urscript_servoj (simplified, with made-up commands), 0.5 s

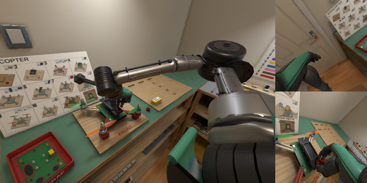R joints 137 63 -129 130 66 -100 123, 438 -305 972, 4 -7 -100, 47 -88 8, 21, tips 15 29 124, 23 66 125, 6 64 124, -10 43 56, -22 42 51. L joints 53 75 -14 130 74 -94 42, 432 287 1086, 1 0 -100, -100 1 -1, 96, tips 15 12 123, 21 -106 124, 4 -106 125, -13 -107 122, -28 -104 102. Torso joints 229. Base. Head -46 26. Camera 128 -65 1302, 56 -64 -52, -71 -70 10
right: servoj([2.3885, 1.0952, -2.2489, 2.2673, 1.1506, -1.7430, 2.1425])
right: rq_move(200)
right: set_thumb([0.015, 0.029, 0.124])
right: set_index([0.023, 0.066, 0.125])
right: set_middle([0.006, 0.064, 0.124])
right: set_ring([-0.010, 0.043, 0.056])
right: set_little([-0.022, 0.042, 0.051])
left: servoj([0.9183, 1.3133, -0.2454, 2.2745, 1.2994, -1.6425, 0.7338])
left: rq_move(0)
left: set_thumb([0.015, 0.012, 0.123])
left: set_index([0.021, -0.106, 0.124])
left: set_middle([0.004, -0.106, 0.125])
left: set_ring([-0.013, -0.107, 0.122])
left: set_little([-0.028, -0.104, 0.102])
set_torso([0.229])
set_base([0.000, 0.000, 0.0000])
set_head([-0.7984, 0.4554])

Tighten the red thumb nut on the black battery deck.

right: servoj([2.3330, 1.6888, -2.1333, 2.3920, 1.0525, -1.1298, 0.8254])
right: rq_move(181)
right: set_thumb([0.014, 0.025, 0.124])
right: set_index([0.023, 0.069, 0.125])
right: set_middle([0.006, 0.068, 0.125])
right: set_ring([-0.010, 0.040, 0.063])
right: set_little([-0.021, 0.039, 0.058])
left: servoj([0.9108, 1.3145, -0.2472, 2.2745, 1.2948, -1.6371, 0.7334])
set_torso([0.230])
set_base([0.000, 0.000, 0.0001])
set_head([-0.7958, 0.4548])
